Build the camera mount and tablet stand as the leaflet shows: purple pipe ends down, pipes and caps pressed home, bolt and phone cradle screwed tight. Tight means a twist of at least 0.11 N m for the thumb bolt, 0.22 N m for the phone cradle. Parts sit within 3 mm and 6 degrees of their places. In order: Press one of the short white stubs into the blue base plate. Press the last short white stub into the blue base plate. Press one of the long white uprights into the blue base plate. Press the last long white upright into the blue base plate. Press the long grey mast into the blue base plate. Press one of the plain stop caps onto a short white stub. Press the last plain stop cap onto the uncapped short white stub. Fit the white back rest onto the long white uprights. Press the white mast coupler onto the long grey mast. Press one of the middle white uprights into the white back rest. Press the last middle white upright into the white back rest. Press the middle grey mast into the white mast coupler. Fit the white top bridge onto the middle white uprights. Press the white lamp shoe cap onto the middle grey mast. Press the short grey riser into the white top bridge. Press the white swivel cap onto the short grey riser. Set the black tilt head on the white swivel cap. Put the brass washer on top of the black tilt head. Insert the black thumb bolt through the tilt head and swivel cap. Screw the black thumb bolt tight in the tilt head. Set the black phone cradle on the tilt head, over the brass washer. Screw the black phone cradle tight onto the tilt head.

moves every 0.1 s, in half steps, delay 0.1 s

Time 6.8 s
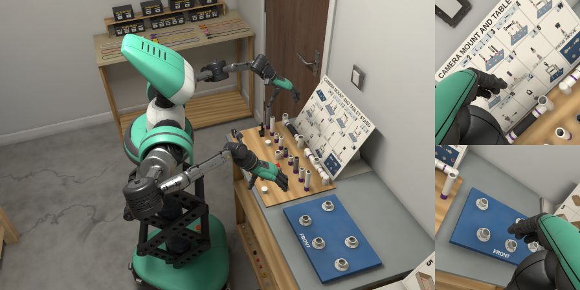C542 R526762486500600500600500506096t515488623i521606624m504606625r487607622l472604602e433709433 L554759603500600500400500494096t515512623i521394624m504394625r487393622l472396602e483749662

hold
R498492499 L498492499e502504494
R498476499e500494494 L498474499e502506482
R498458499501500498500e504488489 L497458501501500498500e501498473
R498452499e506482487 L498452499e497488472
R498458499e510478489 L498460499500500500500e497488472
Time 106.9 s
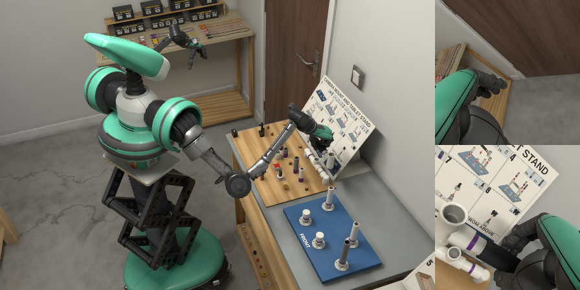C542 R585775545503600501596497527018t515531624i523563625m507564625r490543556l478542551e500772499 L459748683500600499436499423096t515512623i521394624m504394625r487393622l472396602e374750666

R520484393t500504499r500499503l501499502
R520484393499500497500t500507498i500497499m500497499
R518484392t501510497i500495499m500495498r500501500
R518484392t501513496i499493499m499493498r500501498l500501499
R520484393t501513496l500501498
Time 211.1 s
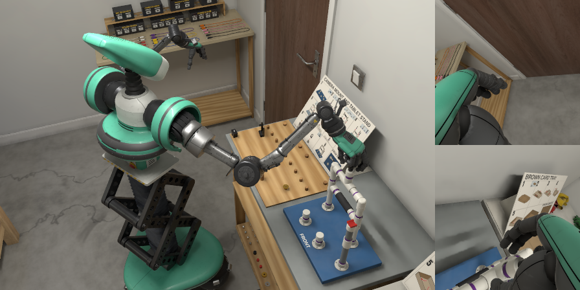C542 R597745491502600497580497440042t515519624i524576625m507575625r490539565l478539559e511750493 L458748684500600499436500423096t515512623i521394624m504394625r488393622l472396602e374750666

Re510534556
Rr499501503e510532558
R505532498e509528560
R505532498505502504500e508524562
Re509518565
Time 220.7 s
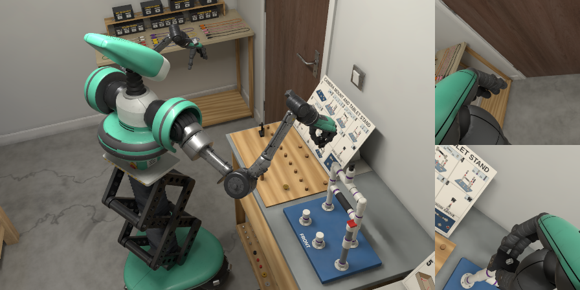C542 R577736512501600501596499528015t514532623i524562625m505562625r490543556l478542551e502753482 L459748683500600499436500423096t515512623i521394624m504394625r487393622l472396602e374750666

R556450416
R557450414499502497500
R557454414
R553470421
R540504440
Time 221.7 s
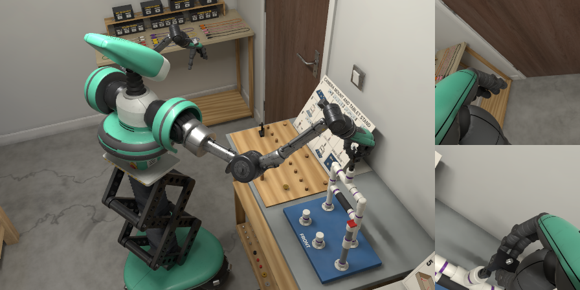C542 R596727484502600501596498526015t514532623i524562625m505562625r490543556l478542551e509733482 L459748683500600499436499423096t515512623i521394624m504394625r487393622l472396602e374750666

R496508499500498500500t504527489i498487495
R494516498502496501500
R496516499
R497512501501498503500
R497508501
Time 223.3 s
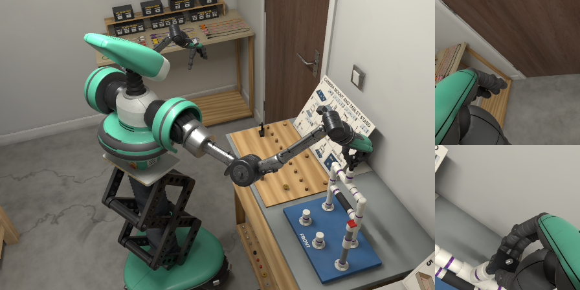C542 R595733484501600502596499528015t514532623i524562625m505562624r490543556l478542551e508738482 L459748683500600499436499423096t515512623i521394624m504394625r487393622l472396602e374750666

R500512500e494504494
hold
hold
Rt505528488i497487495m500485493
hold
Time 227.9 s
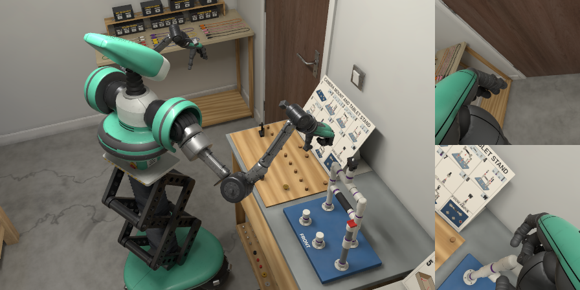C542 R570743513501600500588499548025t516520607i516576608m506543574r490540566l478539560e499757482 L459748683500600499436499423096t515512623i521394624m504394625r487393622l472396602e374750666

R433548578499482502500t500501500i500498498m500501500r500501500l501500500e462530489
R433550577499484502500i500499496m500501500r500500501
R443564567501486503500i500501497m500500501r500500501
R454580554501488503500i500499499
R471594535502492501500t500505499i501491498m500499498r500500498l500500499
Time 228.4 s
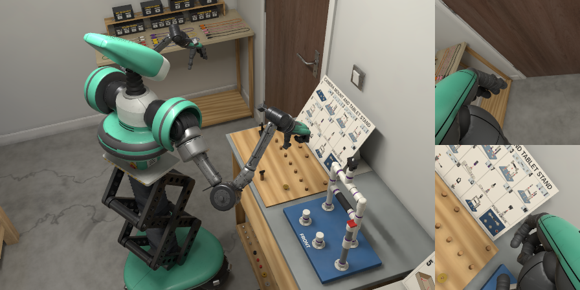C542 R554757532500600500581500559024t516521606i516576608m506544575r490540566l479539560e489766480 L459748684500600499436499423096t515512623i521394624m504394625r487393622l472396602e374750666

R486604516t501500500i500498500m500500499r500500499l499500500
R496608505t500503499i500497499l500500499
R497610501t500498500i500503501m500500501r500500501l500500501
R500610500
R501610498e444518502
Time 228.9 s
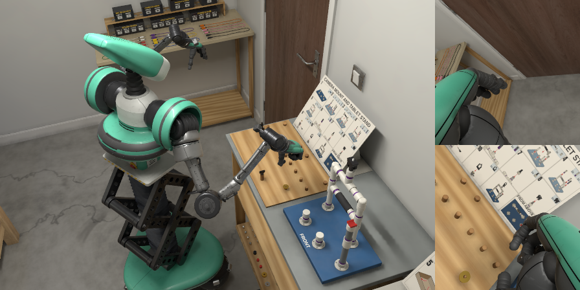C542 R552787535500600500579500561020t517523606i517572607m506543574r490540566l479539560e470778481 L459748683500600499436499423096t515512623i521394624m504394625r487393622l472396602e374750666

R501608498
R501606498
R500592500
R498570499
R498538499
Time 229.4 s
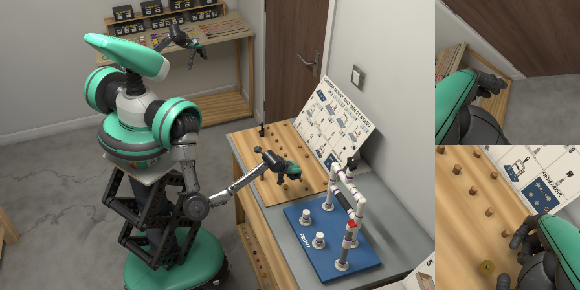C542 R552811535500600500579500561021t517522606i517573608m506543574r490540566l479539560e461781483 L459748683500600499436499423096t515512623i521394624m504394625r487393622l472396602e374750666

R500514500
hold
hold
R499514502
R499532504
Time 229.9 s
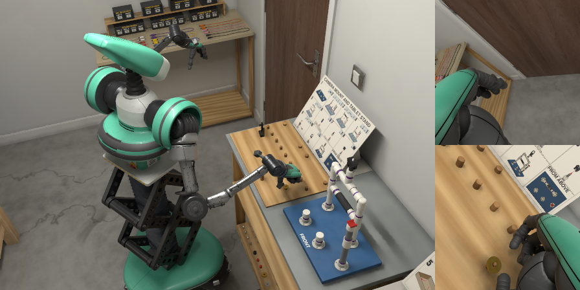C542 R552814535500600500579500561021t517522606i517573608m506543574r490540566l479539560e459782483 L459748683500600499436500423096t515512623i521394624m504394625r487393622l472396602e374750666

R497542501
R500538500
R500522500
hold
R498500499
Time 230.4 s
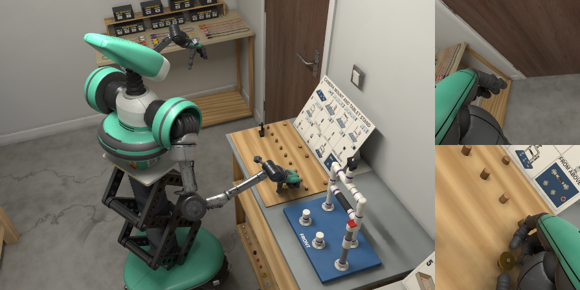C542 R551822535500600500579500561021t517522606i517573608m506543574r490540566l479539560e457783485 L459748683500600499436499423096t515512623i521394624m504394625r488393622l472396602e374750666

hold
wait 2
Rt501504500i500495500
hold
Ri500495500
Rt500502500i500495500
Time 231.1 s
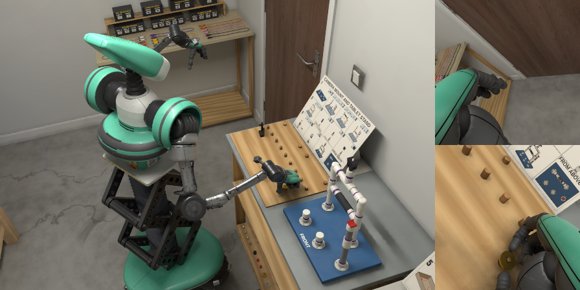C542 R551823535500600500579500561016t517525606i517568608m506543574r490540566l479539560e457783484 L459748683500600499436499423096t515512623i521394624m504394625r488393622l472396602e374750666

Ri501495500
Rt500502500i501495500
Rt500503500i500495500
Rt501504501i499500500
Rt500499500i500499499
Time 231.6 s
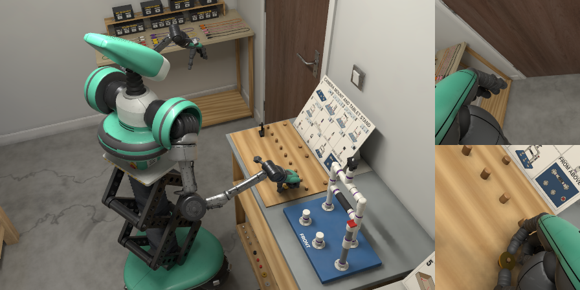C542 R551823535500600500579500561011t517528606i518563608m506543574r490540566l479539560e457783485 L459748683500600499436499423096t515512623i521394624m504394625r488393622l472396602e374750666

Rt500502499i501496498m500500499r500500499l500500499
Rt500504498i501493497m500500497r500500497l501500497
Rt500505498i501493497
R500482500t500506498i501493497m500500497r500500497l501501497
R500452500m500500497r500500497l501500497
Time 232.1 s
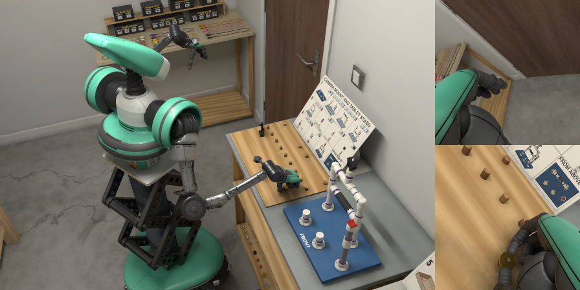C542 R551822535500600500579500561009t517529606i518562607m506543572r490540564l479539558e457783484 L459748683500600499436499423096t515512623i521394624m504394625r487393622l472396602e374750666

R500422500m500500497r500500497
R499400502i501494498m500500497r500500497l500500498
R499390502
R499388502499498502500t501503498i501496499m500500497r500501498l500501498
R500388500
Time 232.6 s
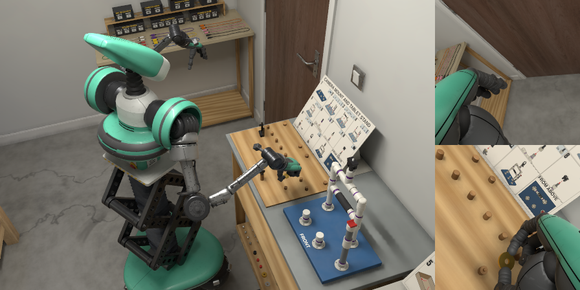C542 R551800535501600500579499561008t517530607i518562608m506543567r490540560l479540554e465779481 L459748683500600499436499423096t515512623i521394624m504394625r487393622l472396602e374750666

R500388500m500501499r499502500l500501500
R503388497500502500500
R510390491500504500500
R521396476500508500500t499503498m500500501
R533406459499514502500
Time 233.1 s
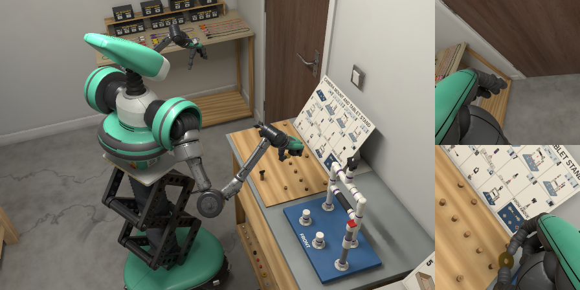C542 R552774535501600500580500561009t518530607i518562608m506544566r490542559l479541554e477774480 L459748683500600499436499423096t515512623i521394624m504394625r488393622l472396602e374750666

R547418444499520502500
R554428436500524500500
R558432431500526500500
R558434429500526500500
R558434429499524497500
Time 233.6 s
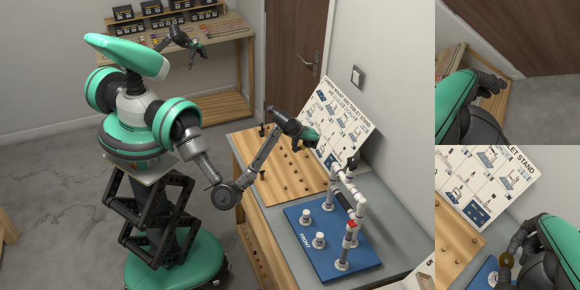C542 R565751519499600500590500544008t517530607i518562608m506544566r490542559l479541554e494761479 L459748683500600499436500423096t515512623i521394624m504394625r487393622l472396602e374750666

R558434431499524497500
R558434431498526499500
R558434431498526499500
R558434429498526499500
R560434430499524497500
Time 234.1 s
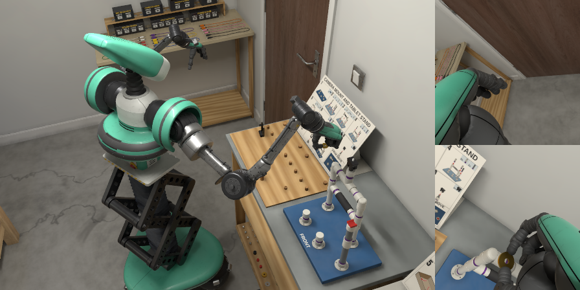C542 R579736502499600500597501525009t517530607i518562608m506544566r490542559l479541554e502748479 L459748683500600499436500423096t515512623i521394624m504394625r488393622l472396602e374750666

R560446430499524497500
R561464428499526497500
R551496439499522497500
R529532464496514499500
R512546485496506499500e488524492
